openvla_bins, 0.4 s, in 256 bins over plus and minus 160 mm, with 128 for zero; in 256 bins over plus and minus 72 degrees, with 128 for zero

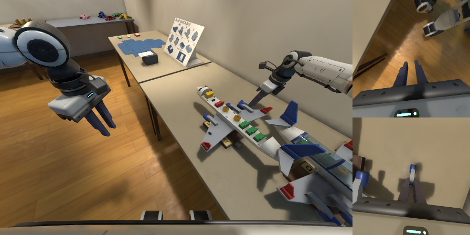R 416 -70 649, -10 54 84, 82 -44 38, 13. L -234 39 406, 0 66 75, -25 73 -64, 23. Base. Head 0 49. Camera 475, 0 -66 -75

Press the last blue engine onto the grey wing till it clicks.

123 110 102 128 128 128 0 128 128 128 128 128 128 46 128 128 128 128 128
